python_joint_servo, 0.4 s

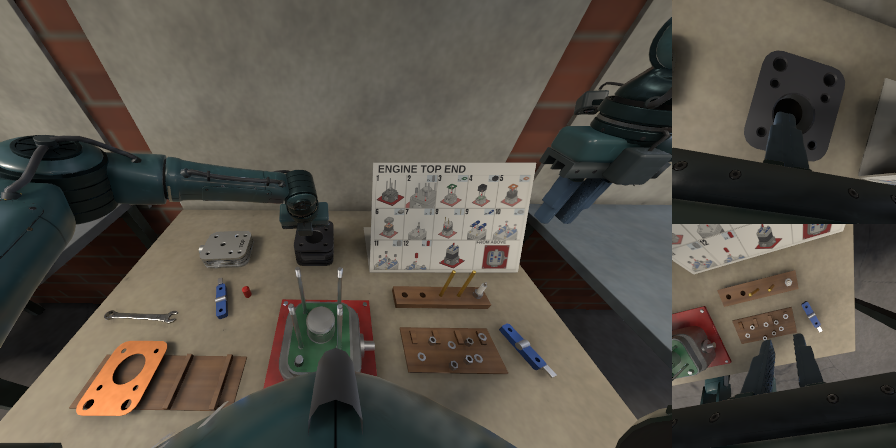R joints 132 70 -109 112 -69 103 -137, 377 -332 316, 1 0 -100, -1 -100 0, 23. L joints 96 21 -112 89 71 -64 -100, 567 76 104, 42 3 -91, 7 -100 0, 0. Torso joints 351. Base. Head 0 41. Camera 114 0 527, 75 0 -66, 0 -100 0
right.servo_j([2.308, 1.214, -1.908, 1.947, -1.211, 1.804, -2.393])
right.gripper.move(0.023)
left.servo_j([1.681, 0.358, -1.957, 1.550, 1.233, -1.113, -1.745])
left.gripper.move(0.000)
torso.move(0.351)
base.move(0.000, 0.000, 0.000)
head.move(-0.001, 0.719)

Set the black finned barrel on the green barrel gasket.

right.servo_j([2.308, 1.215, -1.908, 1.948, -1.211, 1.805, -2.394])
left.servo_j([1.672, 0.477, -1.967, 1.629, 1.236, -0.886, -2.211])
left.gripper.move(0.001)
